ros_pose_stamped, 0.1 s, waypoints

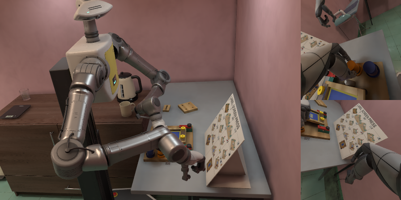R 465 -441 151, 0 0 -100, 74 67 0, 17, tips 16 27 122, 17 75 123, 7 47 80, -11 43 71. L 330 -142 69, 0 0 -100, -40 92 0, 18, tips 15 -28 134, 16 -74 135, 7 -48 68, -11 -46 60. Base. Camera 399 -1259 922, -7 89 -45, 99 3 -11
right_pose: {position: {x: 0.4646, y: -0.4414, z: 0.1513}, orientation: {x: 0.404, y: 0.915, z: -0.002, w: 0.001}}
right_gripper: {position: 0.0172}
right_thumb: {thumb_x: 0.0159, thumb_y: 0.0274, thumb_z: 0.1218}
right_index: {index_x: 0.0173, index_y: 0.0746, index_z: 0.1232}
right_middle: {middle_x: 0.0069, middle_y: 0.0469, middle_z: 0.0799}
right_ring: {ring_x: -0.0107, ring_y: 0.0434, ring_z: 0.0712}
left_pose: {position: {x: 0.3303, y: -0.1415, z: 0.0690}, orientation: {x: 0.206, y: -0.979, z: 0.001, w: 0.001}}
left_gripper: {position: 0.0175}
left_thumb: {thumb_x: 0.0148, thumb_y: -0.0275, thumb_z: 0.1344}
left_index: {index_x: 0.0164, index_y: -0.0741, index_z: 0.1352}
left_middle: {middle_x: 0.0071, middle_y: -0.0484, middle_z: 0.0676}
left_ring: {ring_x: -0.0107, ring_y: -0.0462, ring_z: 0.0600}
base: {forward: 0.0000, left: 0.0000, turn_left: 0.000}

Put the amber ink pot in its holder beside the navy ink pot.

right_pose: {position: {x: 0.4644, y: -0.4422, z: 0.1511}, orientation: {x: 0.397, y: 0.918, z: -0.001, w: 0.001}}
right_thumb: {thumb_x: 0.0165, thumb_y: 0.0280, thumb_z: 0.1218}
right_index: {index_x: 0.0169, index_y: 0.0746, index_z: 0.1232}
right_middle: {middle_x: 0.0069, middle_y: 0.0469, middle_z: 0.0800}
right_ring: {ring_x: -0.0107, ring_y: 0.0434, ring_z: 0.0708}
left_pose: {position: {x: 0.3300, y: -0.1422, z: 0.0694}, orientation: {x: 0.206, y: -0.979, z: 0.001, w: 0.001}}
left_gripper: {position: 0.0024}
left_thumb: {thumb_x: 0.0158, thumb_y: -0.0426, thumb_z: 0.1312}
left_index: {index_x: 0.0184, index_y: -0.0597, index_z: 0.1313}
left_middle: {middle_x: 0.0071, middle_y: -0.0480, middle_z: 0.0680}
left_ring: {ring_x: -0.0106, ring_y: -0.0460, ring_z: 0.0602}
base: {forward: 0.0000, left: 0.0001, turn_left: -0.001}
